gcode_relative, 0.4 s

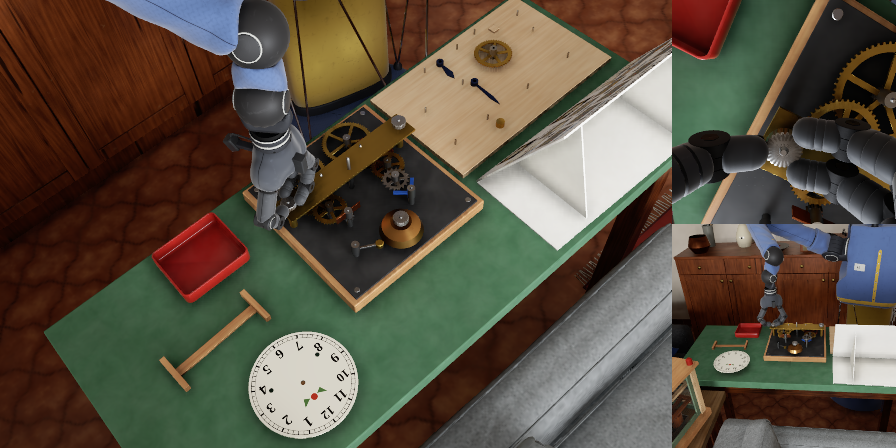R 696 -383 913, -1 0 -100, -66 75 0, 14, tips 0 -22 158, 15 15 161, -15 13 160. Camera 1396 -490 1929, -52 13 -84, 39 91 -10

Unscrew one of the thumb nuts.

G91 G1 X0.0 Y-0.2 Z0.3 A0.4 B-0.2 C42.2 S0.5
